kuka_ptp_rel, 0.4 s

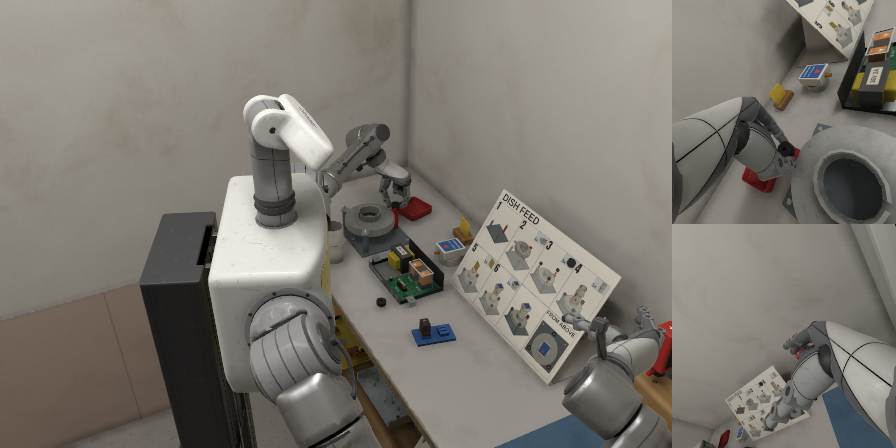R joints 29 42 -5 110 -97 57 -116, 578 -105 436, -7 97 -24, 99 4 -12, 104, tips 9 -10 133, 25 112 135, 7 113 135, -11 113 131. L joints -3 51 47 68 67 -87 -60, 337 814 92, -1 1 -100, -97 24 1, 11, tips 16 -32 134, 16 -69 135, 7 -48 68, -11 -47 60. Torso joints 810. Base. Camera 145 -897 1165, 0 83 -55, 100 -3 -4

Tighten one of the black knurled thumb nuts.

R: PTP_REL {A1 -0.12, A2 0.08, A3 0.12, A4 0.22, A5 0.05, A6 0.00, A7 0.08}
L: PTP_REL {A1 3.08, A2 4.35, A3 -3.56, A4 -8.84, A5 4.48, A6 -4.56, A7 -13.16}
L: GRIP(12.6)
L: SET_thumb({thumb_x -0.6, thumb_y 14.6, thumb_z 4.5})
L: SET_index({index_x -2.2, index_y -14.6, index_z 3.9})
